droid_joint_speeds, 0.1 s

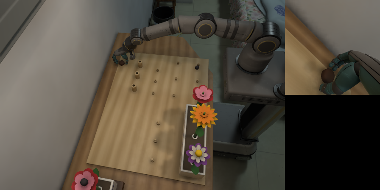R joints 4 75 16 36 -26 35 15, 730 19 24, 0 0 -100, 100 -5 0, 44, tips 13 11 104, 20 68 105, 6 68 105. Torso joints 573. Base. Camera 415 735 878, 16 -51 -85, -98 -18 -7

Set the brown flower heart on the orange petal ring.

[0.00, 0.00, 0.00, 0.00, 0.00, 0.00, 0.00, 0.53, 0.000, 0.026, 0.000, 0.000, -0.026, 0.000, 0.000, -0.025, 0.000, 0.000, 0.000, 0.000, 0.00]
